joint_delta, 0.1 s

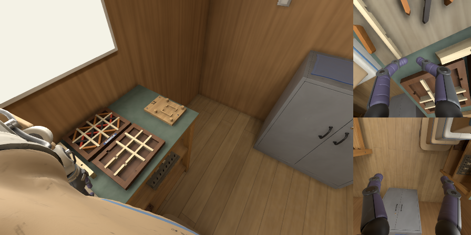R joints -15 133 18 136 -56 26 67, 263 -374 343, 0 0 -100, 0 100 0, 126, tips 0 -74 146, 0 74 147. L joints -2 90 -70 130 -22 -37 -14, 69 420 58, -1 -2 -100, 47 88 -2, 18, tips 0 17 146, 0 -17 147. Torso joints 624. Base. Head 31 49. Camera 80 41 691, 56 34 -75, 52 -85 0

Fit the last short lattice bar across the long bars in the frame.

L441500443523650456498499i500501500 B500500500
